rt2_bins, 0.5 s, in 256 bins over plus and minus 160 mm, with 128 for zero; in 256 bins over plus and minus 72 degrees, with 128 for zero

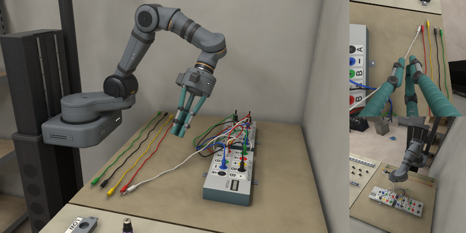R 466 -121 949, -26 -50 -82, -67 -52 53, 14. Base. Camera 670 -971 1340, -23 90 -36, 97 25 1

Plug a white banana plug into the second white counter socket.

0 82 67 77 110 163 145 227 128 128 128
